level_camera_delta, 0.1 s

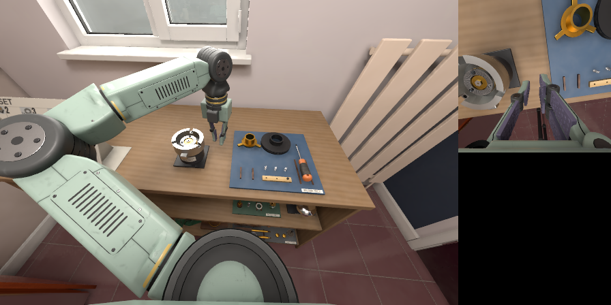R -39 382 419, -1 100 0, 96 1 -27, 18. Base. Camera 521, 0 74 67, 100 0 0

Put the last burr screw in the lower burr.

R557512478500485499501 B500500500
